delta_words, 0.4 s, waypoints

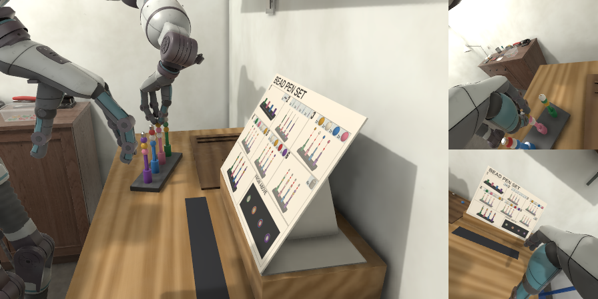R -226 193 499, 0 100 0, 100 0 -1, 119, tips 21 -14 152, 30 130 154, 6 130 155. L -215 305 1053, 0 100 0, 85 0 -52, 0, tips 21 -49 152, 35 -69 155, 9 -68 153. Base. Camera 482, 0 37 93, 100 1 0

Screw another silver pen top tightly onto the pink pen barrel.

R right 0t500500500i500500500 L right 0 ccw 2 open 20t501512501i500490500m501489501 B500500500
